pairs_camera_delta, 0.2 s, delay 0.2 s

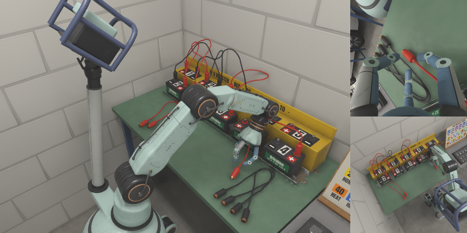R 278 186 1171, -41 89 21, 66 13 74, 43, tips 0 -30 147, 25 15 147, -26 15 147. Base. Camera 949, -5 -79 -61

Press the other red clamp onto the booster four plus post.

position x=-5 y=+24 z=+1 rotation rx=+1.7 ry=-6.1 rz=-6.7 grip=-1 thumb thumb_x=+0 thumb_y=+1 thumb_z=+0 index index_x=+0 index_y=+0 index_z=+0 middle middle_x=+0 middle_y=+0 middle_z=+0 | base forward=+0 left=+0 turn_left=+0.0
